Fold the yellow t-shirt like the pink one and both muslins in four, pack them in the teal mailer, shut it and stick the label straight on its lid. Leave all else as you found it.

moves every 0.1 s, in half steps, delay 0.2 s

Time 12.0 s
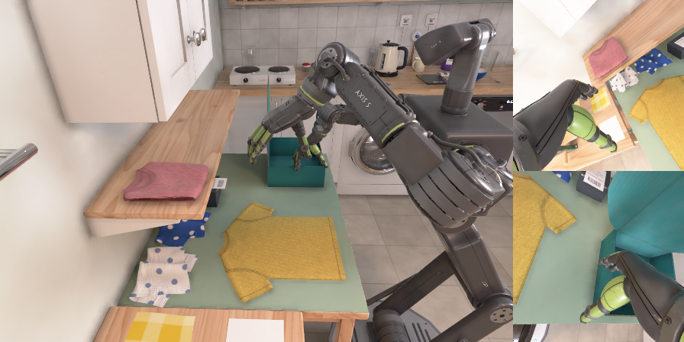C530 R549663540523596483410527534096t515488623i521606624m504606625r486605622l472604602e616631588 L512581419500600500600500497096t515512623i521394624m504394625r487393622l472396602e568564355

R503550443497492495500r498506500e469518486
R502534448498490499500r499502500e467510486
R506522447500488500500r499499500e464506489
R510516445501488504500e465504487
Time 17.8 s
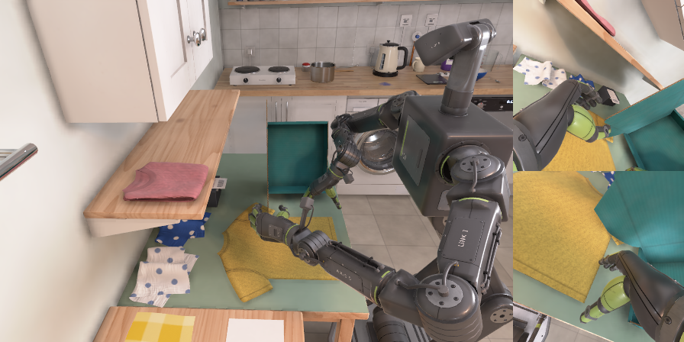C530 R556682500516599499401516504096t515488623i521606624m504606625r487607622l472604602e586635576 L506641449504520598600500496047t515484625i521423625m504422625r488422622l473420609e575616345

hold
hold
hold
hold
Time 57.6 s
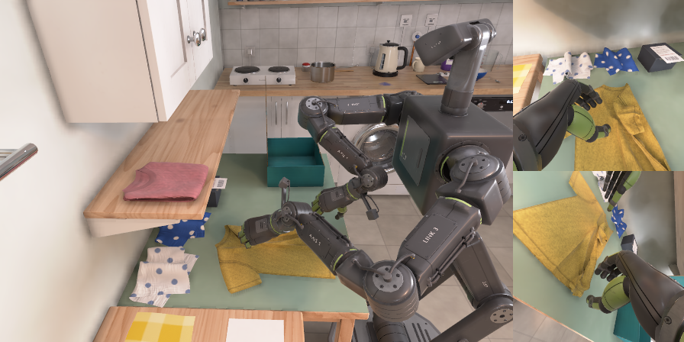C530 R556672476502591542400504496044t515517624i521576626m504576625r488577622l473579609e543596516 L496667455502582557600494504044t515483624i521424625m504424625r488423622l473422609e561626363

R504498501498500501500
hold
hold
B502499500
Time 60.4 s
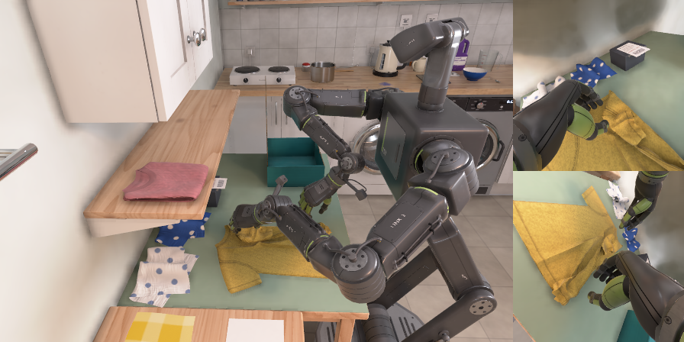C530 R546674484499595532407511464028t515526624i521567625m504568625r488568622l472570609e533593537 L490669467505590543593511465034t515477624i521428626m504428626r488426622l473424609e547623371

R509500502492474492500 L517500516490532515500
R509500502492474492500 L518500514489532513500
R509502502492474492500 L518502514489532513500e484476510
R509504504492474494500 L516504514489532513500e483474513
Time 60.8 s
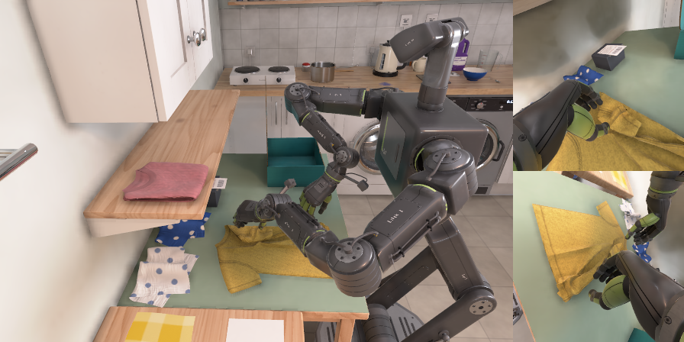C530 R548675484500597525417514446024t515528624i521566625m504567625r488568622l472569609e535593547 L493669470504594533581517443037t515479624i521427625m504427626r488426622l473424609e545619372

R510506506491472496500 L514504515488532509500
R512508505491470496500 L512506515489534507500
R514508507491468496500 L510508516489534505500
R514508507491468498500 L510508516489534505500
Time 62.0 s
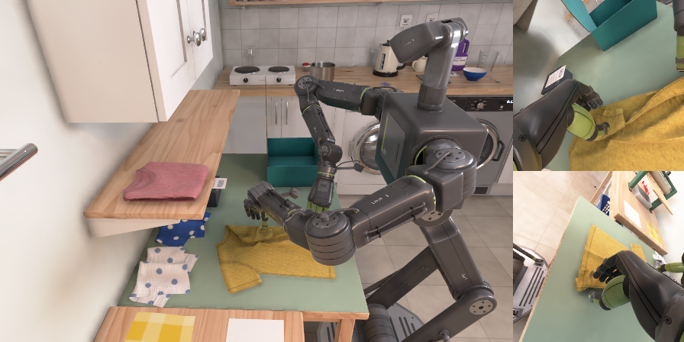C530 R555681486499600505472505404025t515527624i521567625m504567625r488568622l472569609e547595573 L501676479502600507515507401037t515479624i521427625m504427626r488426622l473424609e535614386

R507506502496482499500 L508504508495520503500
R504500499 L502500501498508501500
L501498498
R501498498500500500500
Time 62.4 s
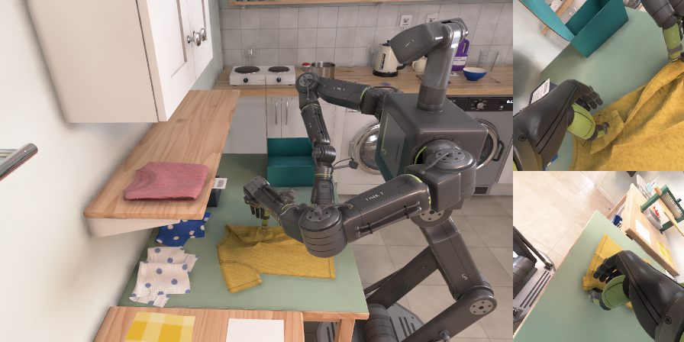C530 R557683487500600500492500400025t515527624i521567625m504567625r488568622l472569609e548592574 L502677481500600501493501400037t515479624i521427625m504427626r488426622l473424609e533615392

hold
hold
hold
hold
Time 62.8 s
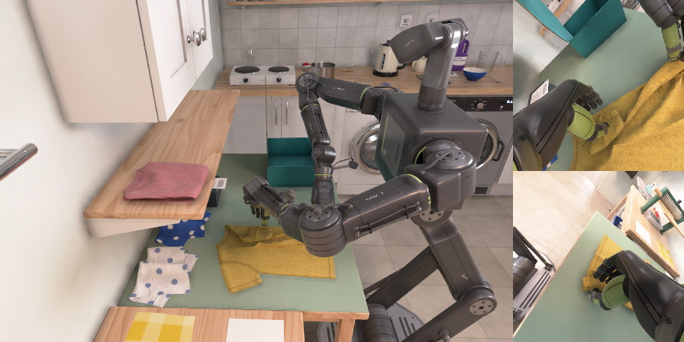C530 R557683487500600499492499400025t515527624i521567625m504567625r488568622l472569609e548592573 L502677481500600500492500400037t515479624i521427625m504427626r488426622l473424609e533615393

L501498498
L501498496
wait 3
Rt500499501i500502501m500499500
Rt499491502i499512503m500492496r500495498l500499500
Rt500477502i497525502m501479477r501479484l503487495 L502498499
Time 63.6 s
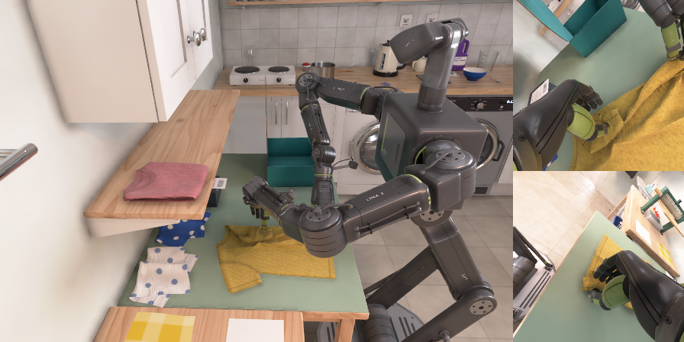C530 R557683487500600500492500400025t515527624i521567625m504567625r488568622l472569609e548592573 L502677481500600500492500400037t515479624i521427625m504427626r488426622l473424609e533615392

Rt500468499i495532498m502479461r502474467l507473480
Rt501471497i496525496m501488464r502481453l507472462
Rm501497477l505487462
Rl501497476
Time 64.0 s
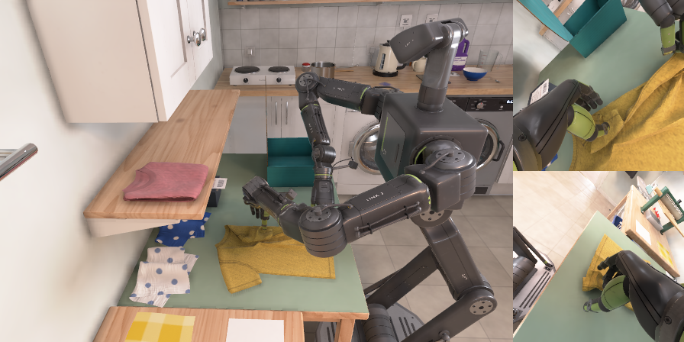C530 R557683487500600500492500400057t515500626i517598626m505544592r489542595l476546595e548592573 L502677481500600500492500400037t515479624i521427625m504427626r488426622l473424609e533615393

Rm500500494r500499496l500501488
Rr500500498l500500495
Rt499511501i499493501r500501497l500500497
Rt499516501i499488501 L502500499
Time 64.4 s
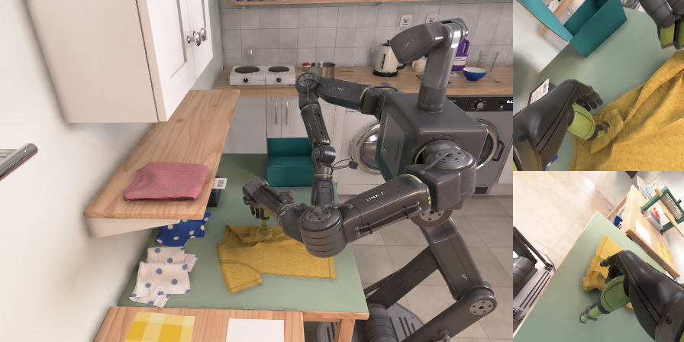C530 R557683487500600499492499400071t515488623i516604625m506543576r490539569l479539562e548592573 L502677481500600500492500400037t515479624i521427625m504427626r488426622l473424609e533615393

Rt500514501i500489500l500500499
R502500501t500512500i500494499 L500500500
Rt500513500i500492499 L500500500
R504500501t500513500i500489500 L500500500500502500500
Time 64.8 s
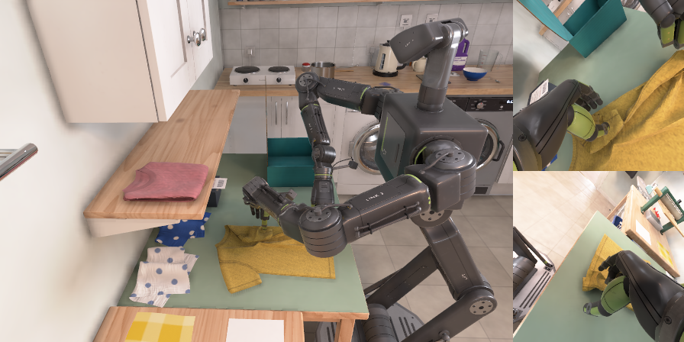C530 R557683487500600499492499400048t515504625i515590626m506543575r490540566l479539560e548592573 L502678481500600500492500400037t515479624i521427625m504427626r488426622l473424609e533615393

Rt500511500i500489500 L502500499
R502500499t500509500i500488500 L502500499
R502500499t500508500i500488500 L502500499
R502500501t500501499i500495499m500500499 L500502500
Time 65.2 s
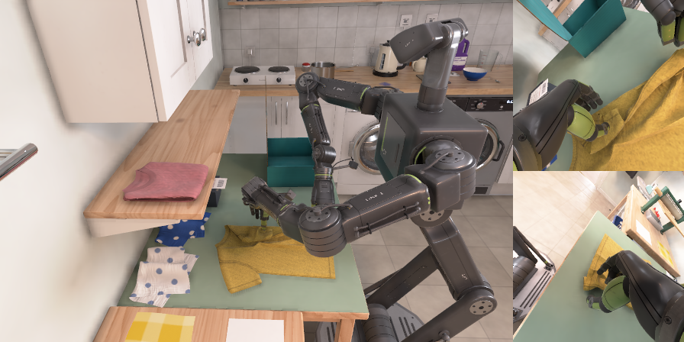C530 R557683487500600499492499400027t515519625i515578626m506543575r490540566l479539560e548592574 L502678481501600500491500400037t515479624i521427625m504427626r488426622l473424609e533615393

R504500501t502515496i502483496m500500497r500501498l500501498 L500500500501502502500
Rt500504499i500494499m501500500r500501500l500501500 L502500499
R502500501t501516496i502484496m500500498r500501498l500500499 L502500499
Rt499494502i499506502m500500501r500500501l500499501
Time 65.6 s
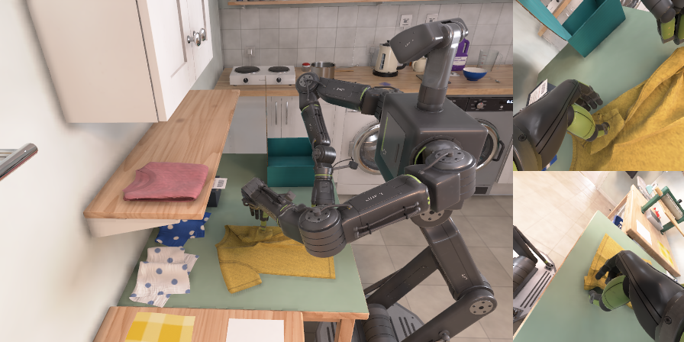C530 R557683488500600499492499400008t516530623i516563624m506543573r490540565l479539559e549593574 L501679481500600500490500400037t515479624i521427625m504427626r488426622l473424609e533616394

Rt500506499i500494499m500500499r500500499l501500499 L500500500498502501500
R502500499t499492502i498509502m500500502r500500501l501500501
R502500501r500500501 L500500500
R504500501t500494502l500500501 L502502499
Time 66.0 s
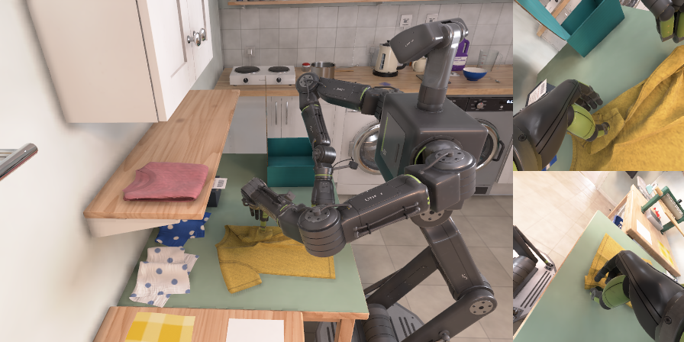C530 R557683488500600499492499400003t515533623i516559624m506543573r490541565l479539559e549593574 L501679481500600500489499401037t515479624i521427625m504427626r488426622l473424609e533616394

R504500501 L502502499
L502500499500502500500
R502500501 L500500500
R502500501502500499500
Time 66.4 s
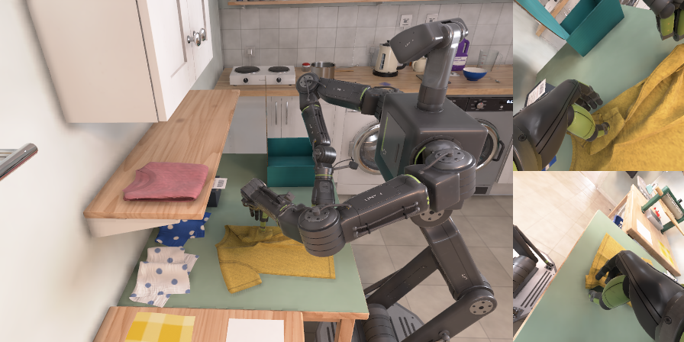C530 R558684488500600499492499400013t515527625i515566625m506543574r490540566l479539560e549593575 L501680482500600499489499401037t515479624i521427625m504427626r488426622l473424609e533616395

L502500499
R502500499 L502500499500502500500
L500500500
hold
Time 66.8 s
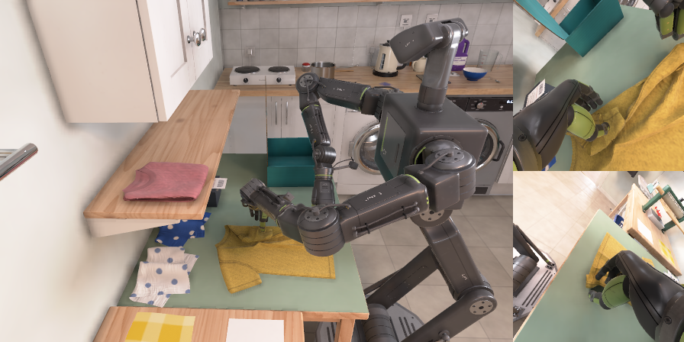C530 R558684489500600500492500400013t515527625i515566625m506543574r490540566l479539560e549593575 L501681482500600499488499401037t515479624i521427625m504427626r488426622l473424609e533617395

hold
R504500499 L504500499
R504504499 L504504499
R502508499 L503508497
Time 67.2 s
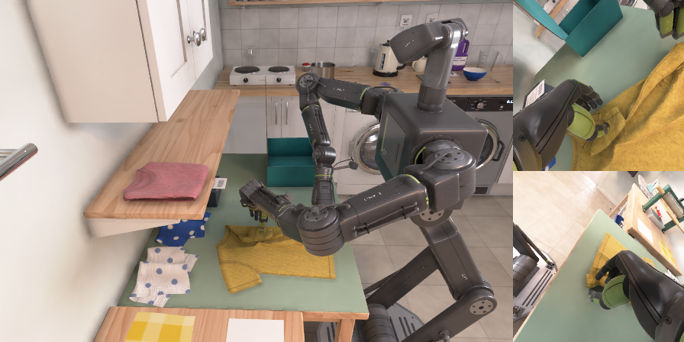C530 R558684489500600500492500400013t515527625i515566625m506543574r490540566l479539560e549593575 L501681482500600499488499401037t515479624i521427625m504427626r488426622l473424609e533617396

R502510499 L501510498e501504504
R502510499 L502512499502500499500e501502504
R502510499 L504512499
R504510499 L503512497
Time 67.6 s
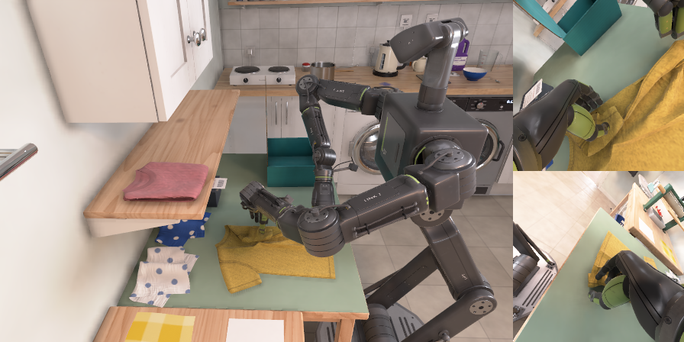C530 R558686489500600500492500400013t515527625i515566625m506543574r490540566l479539560e549595575 L501683482500600499488499401037t515479624i521427625m504427626r488426622l473424609e533618396

R502510499 L501510498
R502510499501498502500 L504508499
L504504499
hold
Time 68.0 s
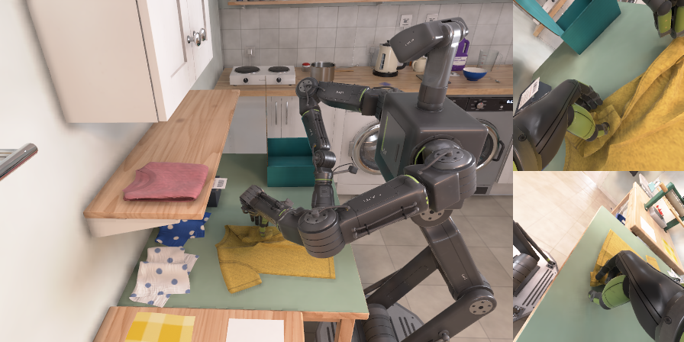C530 R558689489500600500492500400013t515527625i515566625m506543574r490540566l479539560e549597575 L501686482500600500488500401037t515479624i521427625m504427626r488426622l473424609e533619396

L502498499
L502498499
hold
R501500498
R501502498
R502504499
R502504499
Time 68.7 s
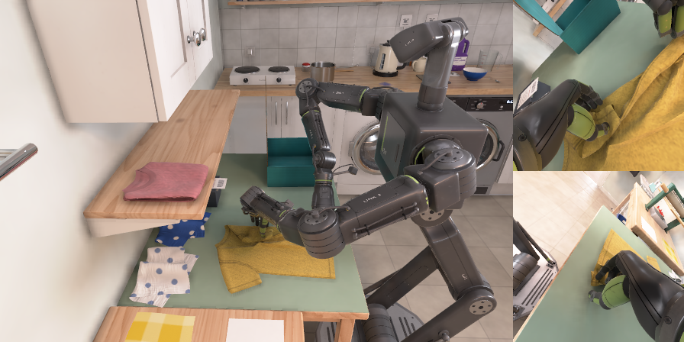C530 R558689489500600500493500400013t515527625i515566625m506543574r490540566l479539560e549598575 L501687482500600500488500401037t515479624i521427625m504427626r488426622l473424609e534620396

R502504499
R502504499
Ri500501501
hold
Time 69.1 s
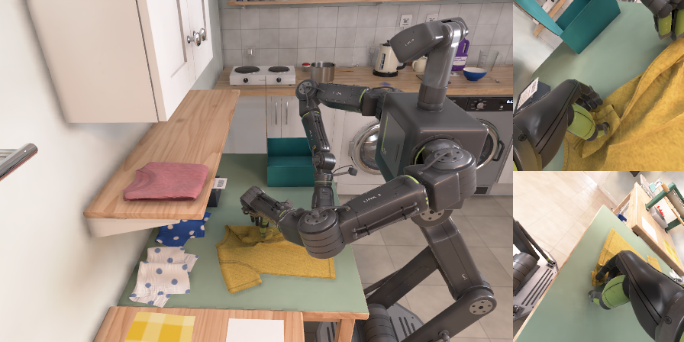C530 R558690489500600500493500400013t515527625i515566625m506543574r490540566l479539560e549599575 L501686482500600500488500401037t515479624i521427625m504427626r488426622l473424609e534620396

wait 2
Rt500506500i500496501 Lt500495500i500504500m500506500r500506500l500505500
Ri500495500
Rt500506500i501494500 Lt500495500i500505500m500506500r500506500l500505500
Rt500505500i501492500 Lt500496500i500505500m500506500r500506500l500505500
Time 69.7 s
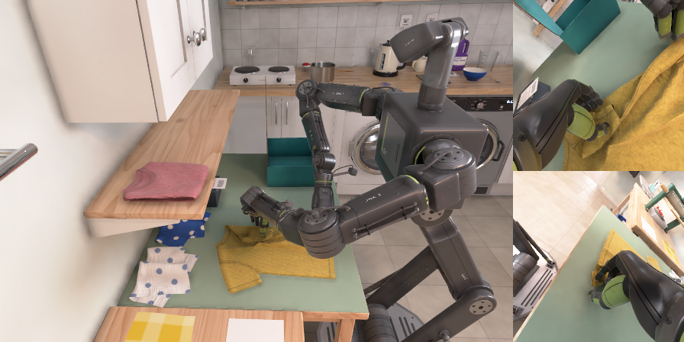C530 R558690489500600500493500400011t515528625i515565626m506543574r490540566l479539560e549599575 L501686482500600500488500401035t515478624i521428625m504429626r488428622l473426609e534620396

Rt500505500i501493500 Lt500496500m500506500r500506500l500505500
Rt500505500i501491499 Lt500496500i500505500m500506499r500506500l500505500
Rt500505500i501491499 Lt500496500i500505500m500506499r500506500l500505500
Rt500506500i501492499 Lt500496500i500505500m500506500r500506499l500505500
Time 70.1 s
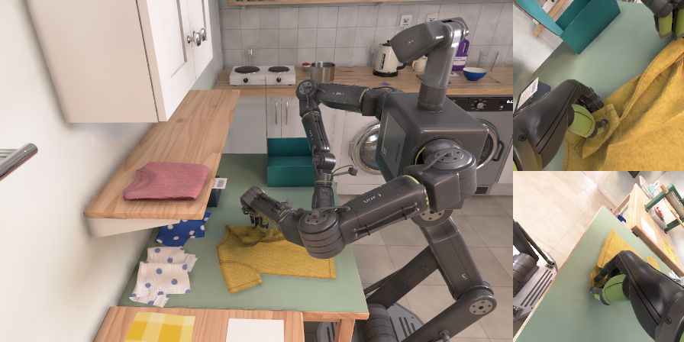C530 R558690489500600499493499400000t515536625i516559627m506543574r490540566l479539560e549599575 L501686482500600500488500401021t515472624i521434625m504437626r488436622l473433609e534620396

Rt500506500i501494499 Lt500495500i500505500r500506499l500505500
Rt500506499i501494498 Lt500495500i500505500m500505500r500506500l500505500
Rt500506499i500498499 Lt500495500i500505500m500506500l500505500
Rt501516494i503484494m500500498r500500499l500500499 Lt500495500i500505500m500506500r500505500l500505500
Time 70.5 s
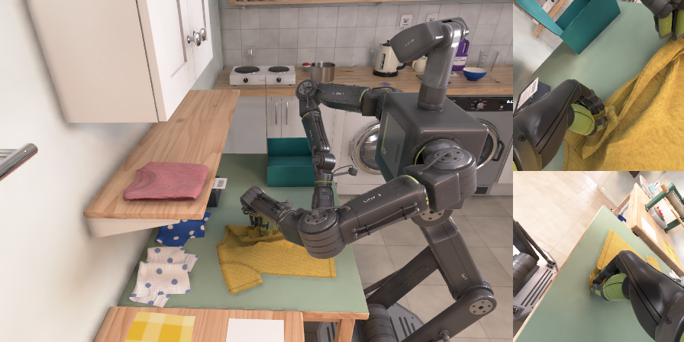C530 R558690489500600500493500400000t515541625i517552626m506543574r490540566l479539560e549599575 L501686482500600500488500401010t515467624i521440625m504444626r488444621l473439609e534620396

Rt504529485i506471485m500500497r500500497l500500497 Lt500495500i500506500m500506500r500506500l500505500
Rt506538476i508461475m500500497l501500497 Lt500494500i500506500l500505500
Rt506538477m500500497r500500497 Lt500493500i500507499l500505500
Rm500500497r500500497l501501498 Lt500492499l500504500
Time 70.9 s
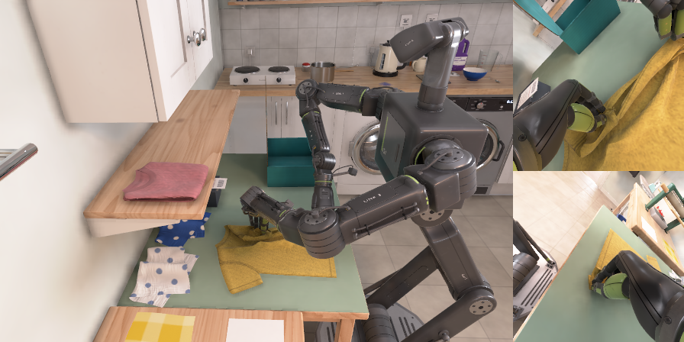C530 R558690489500600500493500400000t514543625i518551626m506543573r490541565l479539558e549599575 L501686482500600500488500401000t515462625i521446626m504451626r487450622l473445609e534620396

Rt511527483i506475482m500500497r500500497l500500498 Lt501489496i499507497m501504498
Rt511523486i504483487m500500497r500500497l500500498 Lt503475489i498515494m501508496
Rm500500497r500500497l500500498 Lt505462480i497523490m502512493
Rt510522487m500500497l500501498 Lt506458477i498525488m502512493
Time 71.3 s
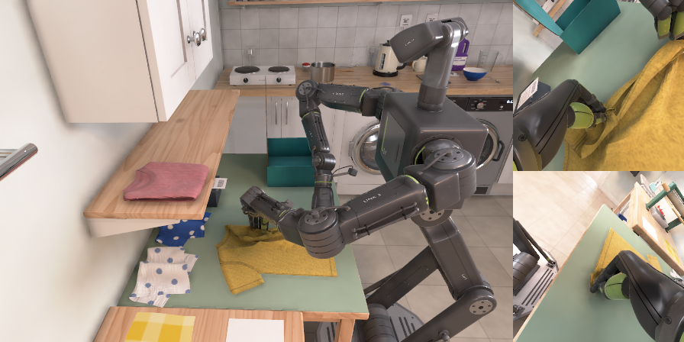C530 R558691489500600500493500400000t509556618i520533618m506545569r490540561l479540555e549600575 L501686482500600500488500401000t515461626i521448626m503451627r488453622l473451610e534620396

Rm500500497r500501497l500501498 Lt506460477
Rm500500497l500501498
hold
Rr499501499l500501499 Lt506462478
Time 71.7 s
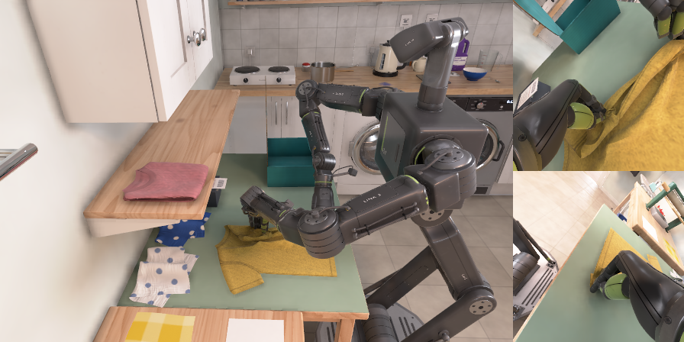C530 R558691489500600500493500400000t509556618i520534618m506547568r490541558l479540553e549600575 L501686482500600500488500401000t514458625i521449626m503454625r488453622l473451609e534620396

hold
Rr499502499
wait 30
Ri504483488
hold
Ri504482487
Rt511523487i505481485
hold
hold
Rt511523487i504483487
hold
hold
hold
hold
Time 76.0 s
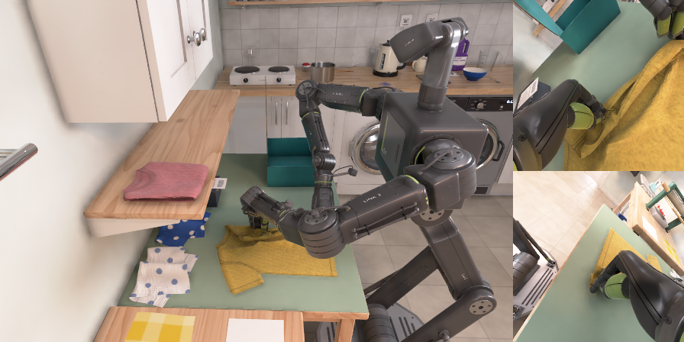C530 R558691489500600500493500400000t508556618i520533618m506548567r489543556l478542551e549600575 L501686482500600500488500401000t514457625i521449626m503454625r488453622l473451609e534620396

hold
R502494501 L501490510
R503488503500502500500 L499484519
R505486505 L500480523501500502500
R506488507 L500482523
R504492507 L501486527
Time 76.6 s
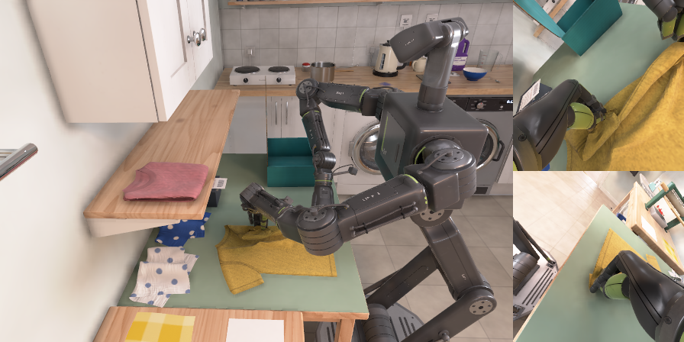C530 R558690490500600500492500400000t508556618i520533618m506548567r489543556l478542551e550599576 L501685484500600500488500401000t514457624i521449626m503454625r488453622l473451609e533619398

R504494507 L499490527
R505496509t507486506i497518508 L499494527
R505496509t506486506m501496501r500498504l501499503 L501494527
R505498509t506487504i498515506m500496503r501498506l501498505 L502496529
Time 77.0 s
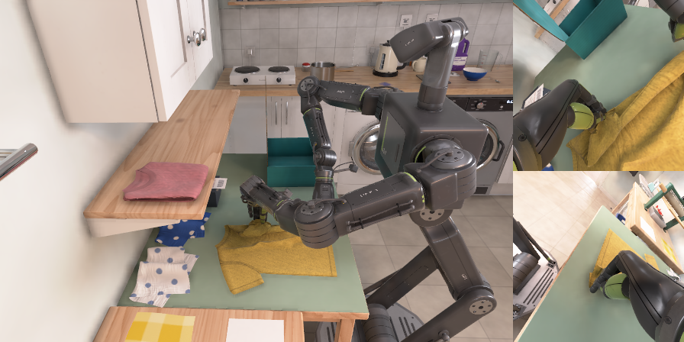C530 R559688492500600500492500400000t508556618i520534618m506548567r489543556l478542551e551597577 L500682491500600500488500401000t514457624i521449626m503454625r488453622l473451609e532618403

R505498509i499511504m500498505r500498507l501498506 L502496529
R505498509i500511504m500499505r500499505l500499505e512500515 L502496529
R506496509t506495502i500508503e515504517 L500494525
R505498505t505496502m500500501l500500501 L502496514
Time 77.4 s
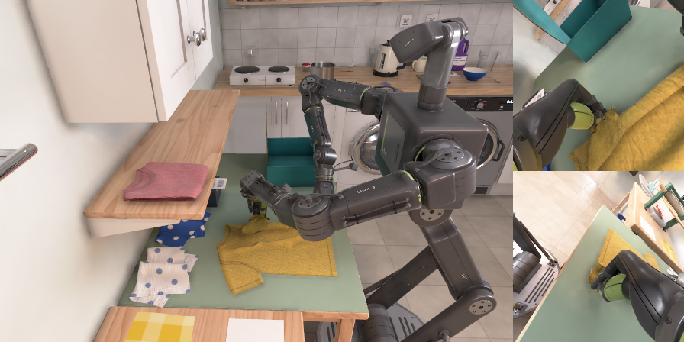C530 R559688494500600500492500400000t508549620i519542622m506544571r490540563l479539557e553596579 L500682497500600500487500401000t514457624i521449626m503454625r488453622l473451609e531618409

Ri501506502l501500499 L501496504
R501498498500500500500m500500499r500500499
Rt504498501i501505502 L501498498
Rm500500498r500501498l500500498
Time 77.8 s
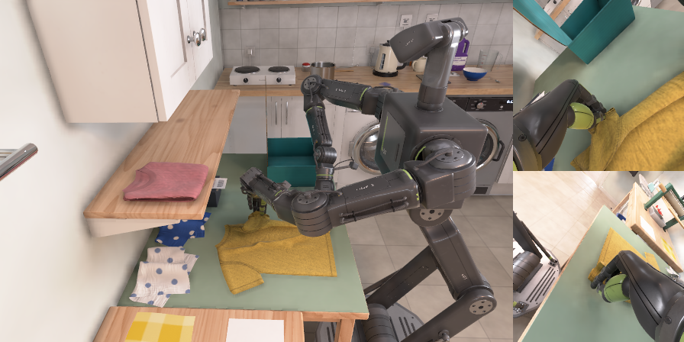C530 R560688495500600500492500400000t509548621i519543623m506543572r490540564l479539558e555597581 L500681500500600500488500401000t514457624i521449626m503454625r488453622l473451609e531618412

R499494498i501505502m500500497r500501498l500501498
R497484497t503497501i501505502r500501498
R497476495e497478497
R497472495m500500499r500500499l500500499e500476500
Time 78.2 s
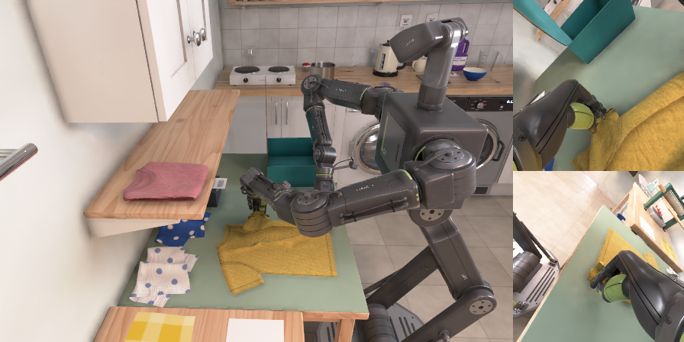C530 R559687495500600500492500400000t509549620i520543623m506543570r490541562l479540556e555596581 L500682500500600500488500401000t514457624i521449626m503454625r488453622l473451609e531618412

R497474495e499478498
R501484496e499488498
R501492498e500494500
Rt502497501
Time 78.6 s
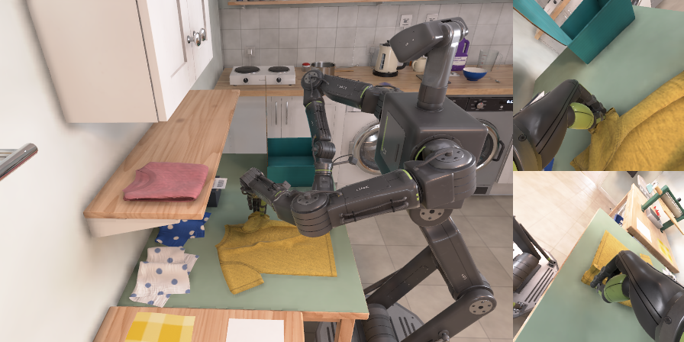C530 R558682494500600500492500400000t509548620i521545624m506543568r490541561l478540555e555592581 L500682500500600500488500401000t514457624i521449626m503454625r488453622l473451609e531618412

hold
Rt501498500i502504502
Rt500493502i501510503m500500503
Rt499479505i501525505m499500519r500496509l501498503
Rt500459505i501546503m498516544r499505539l503496522
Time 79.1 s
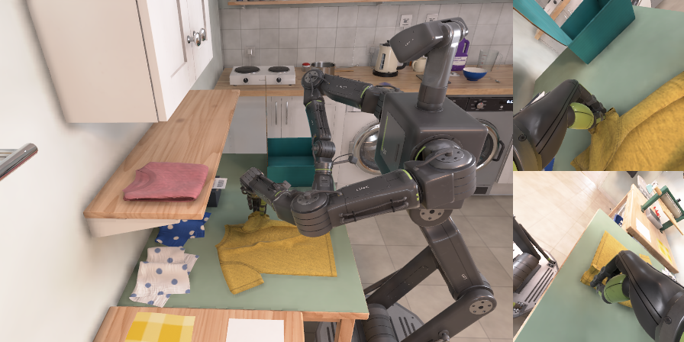C530 R558682495500600500492500400000t509548620i521547625m506543568r490541561l478540555e555591581 L500681500500600500488500401000t514457624i521449626m503454625r488453622l473451609e531618412

Rt502451500i503546499m498549550r496538558l499514547
Rt504462498i502536495m499560534r497565546l492550547
Rt504480497i500518495m500544510r499553519l490561524
Rt503492498m500518500r500526501l494544500
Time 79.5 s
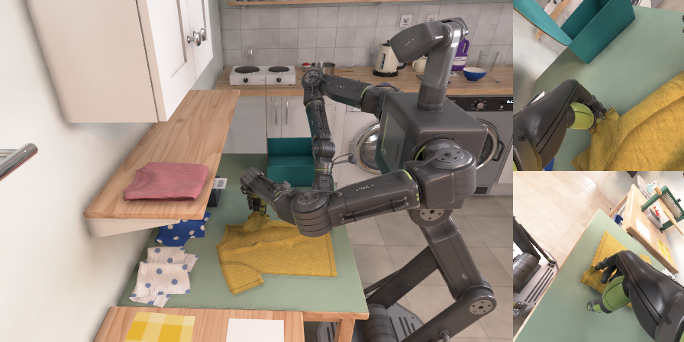C530 R558682495500600500492500400068t510501625i524594627m504574622r489560615l479543595e555591581 L500681500500600500488500401000t514457624i521449626m503454625r488453622l473451609e531618412

Rt502496499m500507499r501511498l500521493
Rt501498500i499503499m500503500r500508499l501510495
hold
Rt500517502i499492501m500490500r500489500l500493504
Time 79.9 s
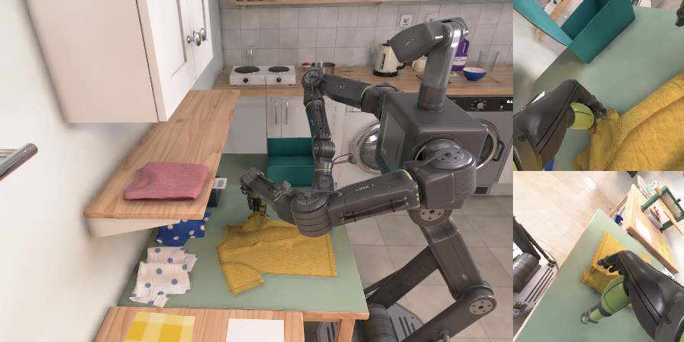C530 R558682495500600500492500400096t514487622i523603625m504606625r488603622l472601604e555591581 L500682500500600500488500401000t514457624i521449626m503454625r488453622l473451609e531618412

R503500495t501517502i499488501m500488500r500488500l500490505
Rt501514501i499487500m500489500r500489500l500490505e503512503
R503500495t501510500i499491499m500488500r500488500l500489502
R505502497t500511500i500489500m500488500r500488500l500489501e503512505
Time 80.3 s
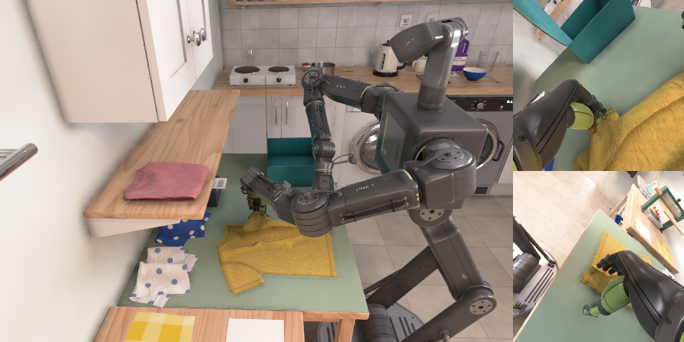C530 R558682494500600500492500400078t515502625i521594626m504596625r488595622l472594607e555592581 L500682500500600500488500401000t514457624i521449626m503454625r488453622l473451609e531618412

R505500495t500511500i500488500m500488500r500489500l500487500e503512503 Le499496504
R505500495t500510500i500488500m500488500r500488500l500487500e503514503
R503500495t500509500i500488500m500488500r500488500l500494500e503510505
R503502495t500509500i500495500m500489500r500493500l500495500e503512505
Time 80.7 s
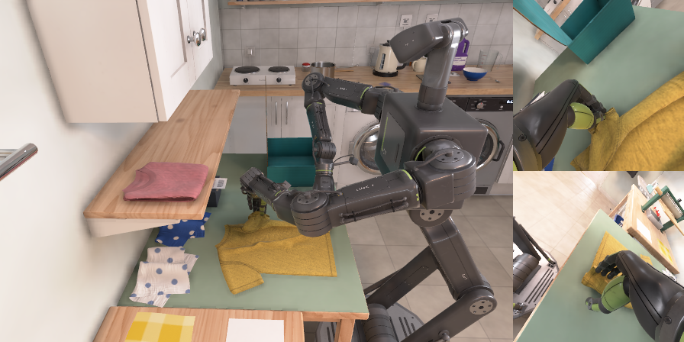C530 R559682494500600500492500400051t515515625i521579625m504581626r488581622l472578609e556595582 L500681500500600500488500401000t514457624i521449626m503454625r488453622l473451609e531618412

R503500495t500503500i500495500m500495500r500495500e503510505
R505502495i500499500m500499500e502514501
Rt500505498i500495499m500498499e504516501
R505500495t500503500i500498500m500499500
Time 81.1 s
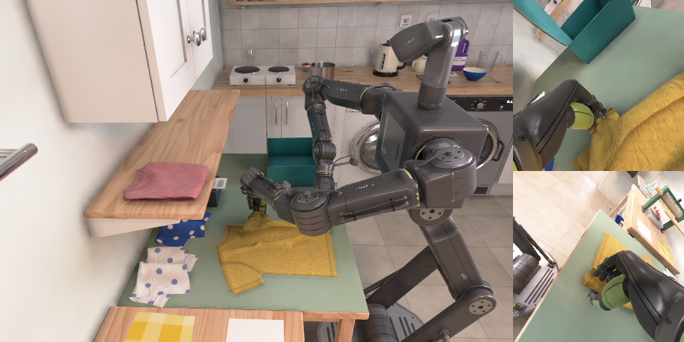C530 R559683493500600500492500400032t515523625i521570625m504570626r488570622l472571609e557598583 L500682500500600500488500401000t514457624i521449626m503454625r488453622l473451609e531618412

Rt500505499i500498500m500498500
R503500495t501508498i500496499m500498499
R503500495t500499500i500501500m499500500
R505502495i500502500m500501500
